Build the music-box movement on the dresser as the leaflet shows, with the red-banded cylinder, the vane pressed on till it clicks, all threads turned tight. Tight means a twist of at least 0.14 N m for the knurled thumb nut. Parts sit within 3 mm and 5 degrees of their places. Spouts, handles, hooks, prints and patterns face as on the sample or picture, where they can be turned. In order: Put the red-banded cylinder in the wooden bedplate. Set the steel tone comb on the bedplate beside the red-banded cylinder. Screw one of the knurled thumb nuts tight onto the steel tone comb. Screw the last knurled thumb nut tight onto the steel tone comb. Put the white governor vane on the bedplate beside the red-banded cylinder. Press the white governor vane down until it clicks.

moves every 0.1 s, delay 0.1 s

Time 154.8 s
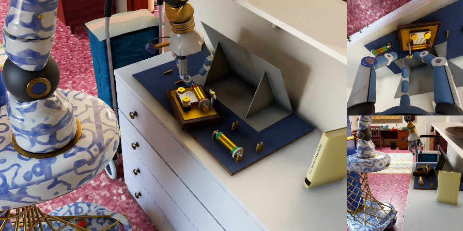C541 R516654464520598509532485594040t500472647i524514647m476514646e450540427

hold
hold
hold
hold
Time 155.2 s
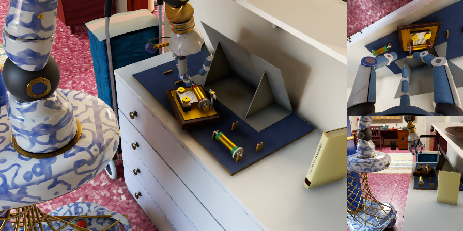C541 R516654464519598508532486594040t500472647i524514647m476514646e451540427

hold
hold
hold
hold
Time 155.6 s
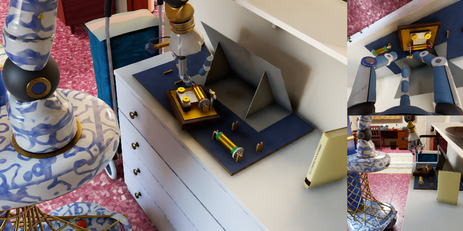C541 R516654464519598508532486594040t500472647i524514647m476514646e451540427

done
